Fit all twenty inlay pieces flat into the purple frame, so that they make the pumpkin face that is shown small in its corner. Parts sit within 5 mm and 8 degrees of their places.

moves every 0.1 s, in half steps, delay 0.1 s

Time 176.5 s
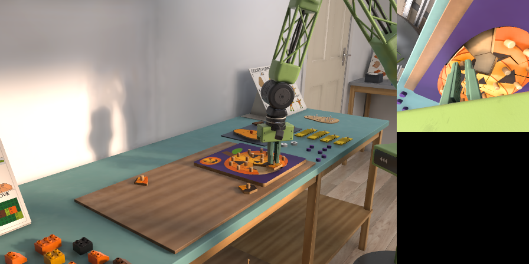C516 R563617554500600501402501478011e602445559

R498506501
R500508500
R504510499
R504510501
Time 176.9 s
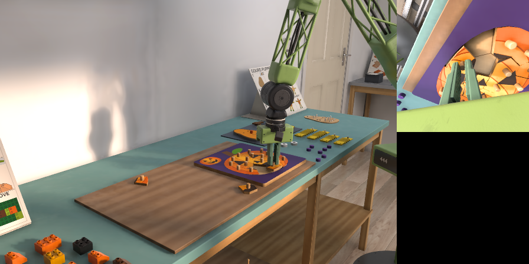C516 R563619554500600501402501478011e601446559

R505508503
R507504502
R504502501
hold
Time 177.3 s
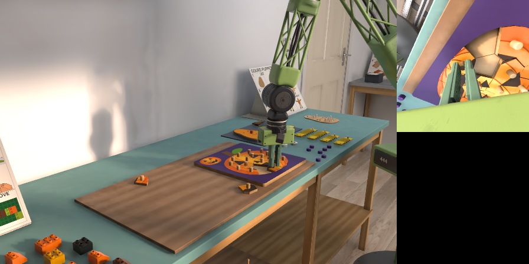C516 R564620554500600501402500478011e599447559

hold
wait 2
R500500500500500500514
hold
hold
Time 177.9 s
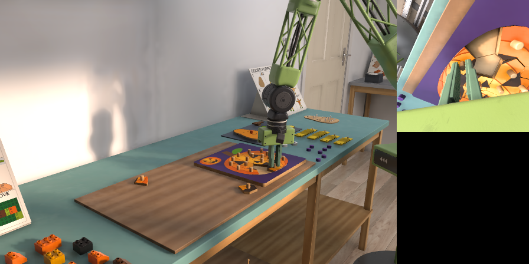C516 R564620554500600501402500478023e599447559

hold
R500494500
R500484500
R497474495
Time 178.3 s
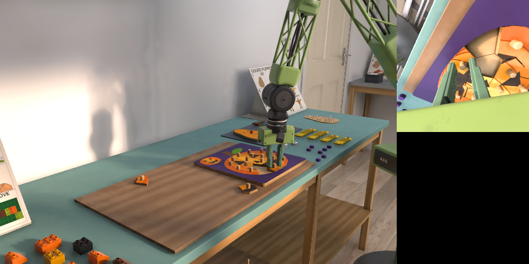C516 R564619554500600501402501478025e600447559

R490470486500498500500
R479476468500494500500
R461488446500492500500
R448498427500490500500
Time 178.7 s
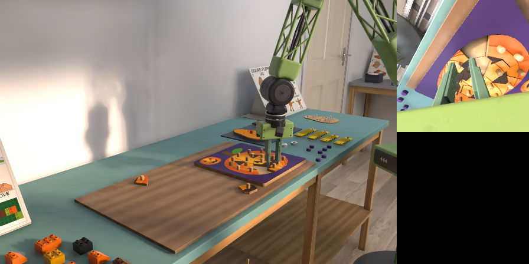C516 R560614549500600501403500475025e604444557

R440500414498488501500
R437500409498486501500
R437502409500486500500
R440500414500488500500
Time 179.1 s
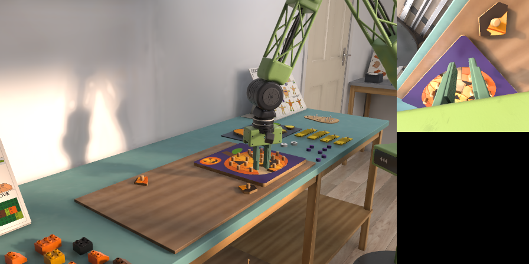C516 R547614530501600500406501466025e601448546

R449500424499490502500
R463504446499492502500
R480506470
R491506488498498501500
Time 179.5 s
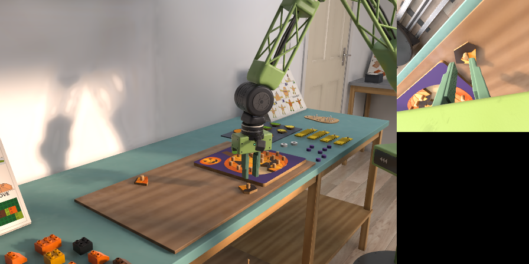C516 R537614516500600501409500459025e597453536

R497502497
hold
R500500500
hold
R500506500
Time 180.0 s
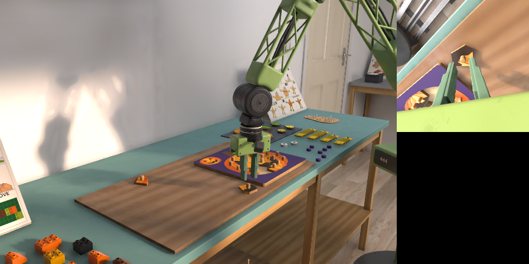C516 R537615515500600500409500459025e596454536

R498516501
R498524501
R498526501
R500520500
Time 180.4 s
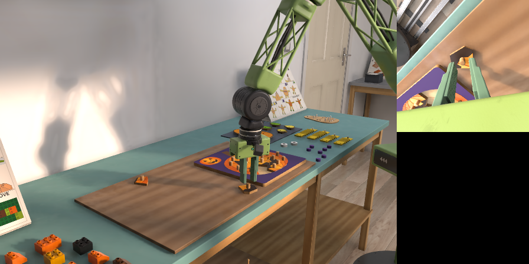C516 R536618515500600500409500459025e594456535

R500514500
R500506500
hold
R500500500500500500484
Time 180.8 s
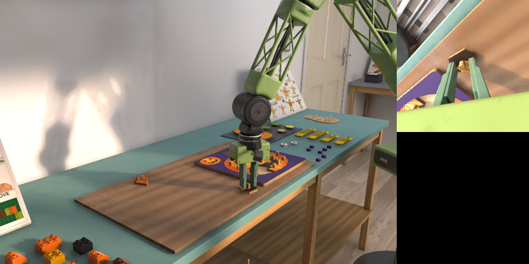C516 R536621515500600500409500459025e592458534

hold
hold
hold
hold
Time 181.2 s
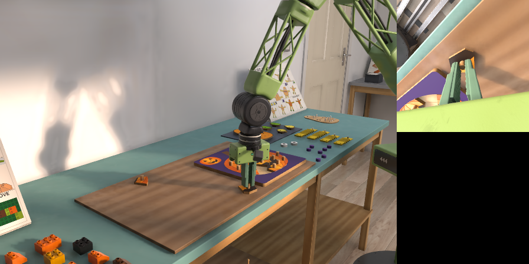C516 R536621515500600500409500459011e592458534

hold
R500500500500500500497
hold
hold
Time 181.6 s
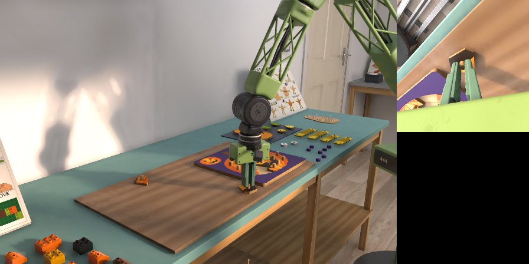C516 R536621515500600500409500459010e592458534

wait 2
R500488500
R500472500
R503460505500502500500
R505458513500504500500
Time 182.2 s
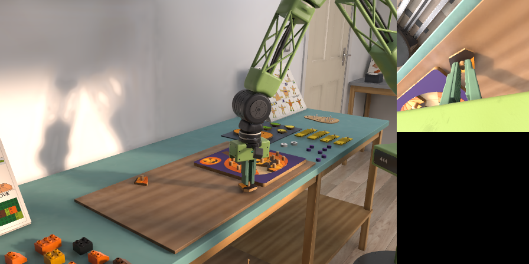C516 R536617515500600500409500459010e595455536

R511468532500510500500
R520482553500518500500
R526494574500526500500
R533496588500530500500
